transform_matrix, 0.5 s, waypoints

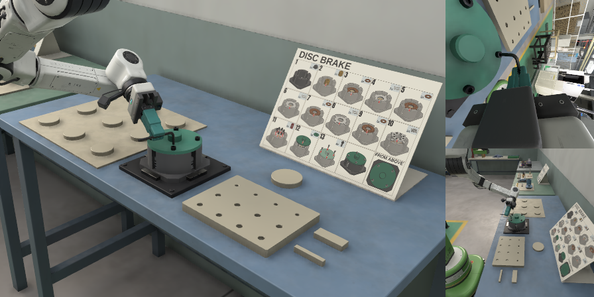R 571 78 131, -24 -84 -49, -12 -47 87, 5. Base. Camera -154 -807 641, 66 61 -43, 69 -73 3
matrix: 0.964 -0.118 -0.239 0.571 -0.266 -0.474 -0.839 0.078 -0.014 0.872 -0.489 0.131; gripper: 0.005
base: 0.000 0.000 0.000

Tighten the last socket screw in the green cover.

matrix: 0.962 -0.117 -0.248 0.571 -0.273 -0.477 -0.835 0.077 -0.021 0.871 -0.491 0.124; gripper: 0.000
